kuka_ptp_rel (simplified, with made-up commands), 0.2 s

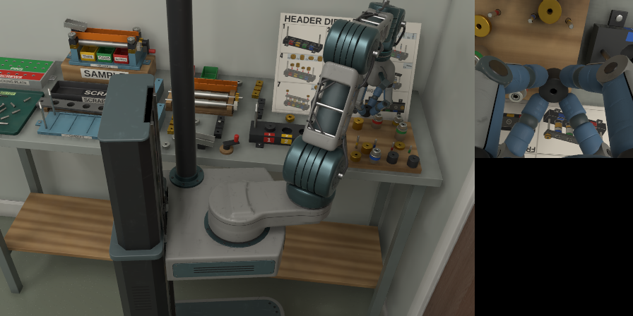R joints -3 -54 18 91 0 71 -75, 446 341 126, 0 0 -100, -66 75 0, 24, tips 0 -22 157, 21 0 157, 0 21 157, -22 0 157. Torso joints 544. Base. Camera -25 -837 963, 7 75 -65, 100 -7 3

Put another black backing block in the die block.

PTP_REL {A1 -2.75, A2 -1.16, A3 -1.96, A4 -0.79, A5 0.00, A6 2.77, A7 3.90}
GRIP(8.7)
SET_thumb({thumb_x 0.0, thumb_y 2.0, thumb_z -1.0})
SET_index({index_x -2.0, index_y 0.0, index_z -1.0})
SET_middle({middle_x 0.0, middle_y -2.0, middle_z -2.0})
SET_ring({ring_x 2.1, ring_y 0.0, ring_z -2.1})
